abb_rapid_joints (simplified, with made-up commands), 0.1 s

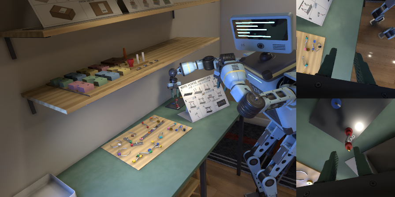R joints 113 49 -107 45 -68 80 74, 592 -505 118, -1 17 -99, -99 -15 -2, 32. L joints 115 27 -58 116 106 -96 -46, 373 35 372, -1 -38 -93, -66 70 -28, 36. Torso joints 435. Base. Camera 828 1302 916, 0 -92 -40, -99 5 -12
T_ROB_R: MoveAbsJ [113.2,48.8,-106.7,44.8,-68.3,79.7,74.1], v10, fine, tool0;
T_ROB_R: g_MoveTo 31.7;
T_ROB_L: MoveAbsJ [114.5,27.1,-58.1,116.1,105.7,-96.2,-45.6], v10, fine, tool0;
T_ROB_L: g_MoveTo 35.8;
Set_torso [435.4];
Set_base [0.0,0.0,0.0];

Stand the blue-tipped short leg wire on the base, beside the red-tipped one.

T_ROB_R: MoveAbsJ [116.2,46.6,-105.3,45.1,-69.8,79.2,70.5], v300, fine, tool0;
T_ROB_L: MoveAbsJ [114.5,27.1,-58.1,116.0,105.7,-96.2,-45.7], v10, fine, tool0;
